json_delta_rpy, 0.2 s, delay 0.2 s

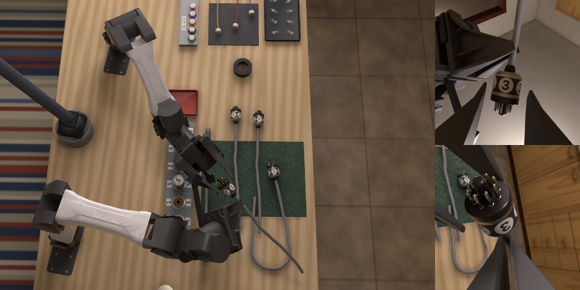R 498 -193 1066, 60 56 -57, 63 11 77, 7. L 456 -155 1073, 63 -62 47, 60 77 20, 45. Camera 523 -541 2390, -7 34 -94, 98 19 0

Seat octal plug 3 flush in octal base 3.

{"right": {"position": {"x": 0.0, "y": 0.1, "z": 0.0}, "grip": 0.00}, "left": {"position": {"x": 3.1, "y": -4.5, "z": 12.1}, "rotation": {"roll": -0.6, "pitch": -0.1, "yaw": -0.2}, "grip": 0.60}}
